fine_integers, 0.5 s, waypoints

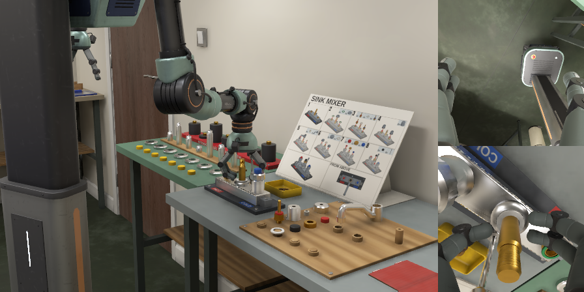R 387 -276 49, 0 -1 -100, -26 97 -1, 38, tips 0 -29 130, 12 26 131, -12 25 131. L 411 362 322, 0 0 -100, 0 -100 0, 126, tips 0 75 145, 12 -74 147, -12 -74 147. Base. Camera -973 -981 531, 84 48 -24, 50 -87 0
38674,-27617,4948,-4091,31122,-92,3780,0,-2921,12956,1151,2606,13102,-1152,2532,13058,41114,36211,32211,-31414,6,43,12610,0,7515,14544,1151,-7409,14653,-1152,-7409,14653,0,0,0

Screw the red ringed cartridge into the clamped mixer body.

38642,-27642,6715,-4090,31127,-95,4122,0,-2986,12950,1152,2895,13094,-1151,2876,13051,41087,36203,32221,-31420,5,28,12610,0,7515,14544,1152,-7409,14653,-1152,-7409,14653,-14,-18,-4
